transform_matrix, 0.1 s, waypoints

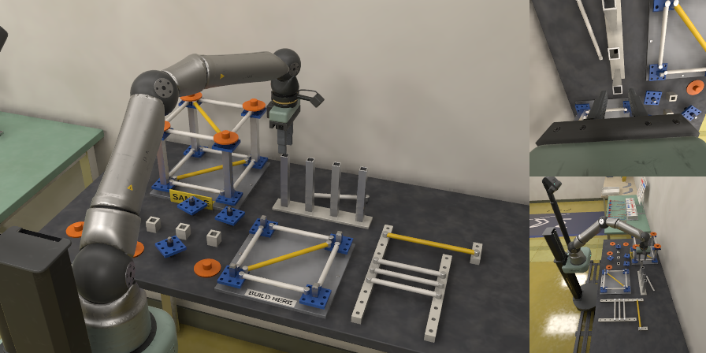R 658 -148 200, 0 0 -100, -100 -1 0, 38. Base. Camera -714 -633 1032, 78 31 -54, 36 -93 -2
matrix: 0.007 -1.000 0.004 0.658 -1.000 -0.007 -0.001 -0.148 0.001 -0.004 -1.000 0.200; gripper: 0.038
base: 0.000 0.000 0.000

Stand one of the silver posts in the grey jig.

matrix: 0.008 -1.000 0.004 0.659 -1.000 -0.008 -0.001 -0.146 0.001 -0.004 -1.000 0.173
